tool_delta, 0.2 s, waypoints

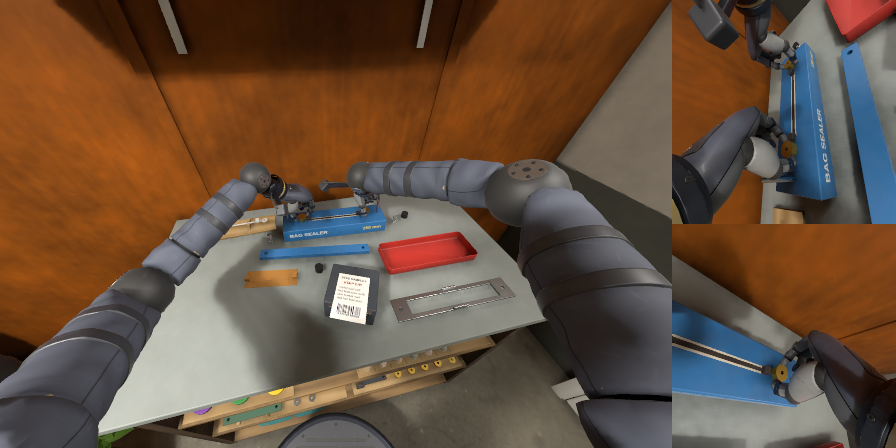R 95 475 583, 20 98 3, 10 -5 99, 13, tips 15 27 124, 15 67 125, 6 43 74, -10 40 66, -22 39 60. L -109 474 548, -6 98 19, -84 5 -55, 14, tips 15 -26 125, 15 -67 126, 7 -43 75, -10 -40 66, -21 -39 60. Base. Head 0 43. Camera 546, 0 68 73, 100 0 0

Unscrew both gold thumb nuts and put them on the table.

R500500500500500499487t500503500i500495500m500500500r500500499l500500500 L500500501500500500501t500503500i500506500m500500500r500500501l500500501 B500500500 E501500
